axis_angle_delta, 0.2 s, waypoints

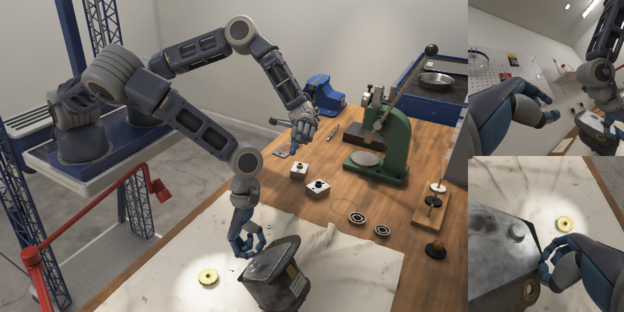R 835 -165 71, 71 3 -70, -58 -55 -61, 0, tips 11 30 90, 18 47 91, 6 38 66, -8 34 59. L 809 47 233, 19 -89 -41, -40 31 -86, 6, tips 13 -26 104, 13 -53 105, 5 -36 62, -8 -34 55. Camera 1123 -674 704, -48 70 -54, 83 56 -1

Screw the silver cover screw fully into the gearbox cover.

right position: 0.1 -0.2 0.1; rotation: -0.62 -0.53 0.58 0.5; gripper: 0.6; thumb: -0.1 -0.4 0.0; index: 0.1 0.5 0.1; middle: 0.0 0.0 -0.1; ring: 0.0 0.0 0.0
left position: 0.0 0.0 0.0; rotation: 0.15 -0.72 0.68 0.9; gripper: 0.7; thumb: 0.0 -0.1 0.0; index: 0.0 0.0 0.0; middle: 0.0 0.0 0.0; ring: 0.0 0.0 0.0
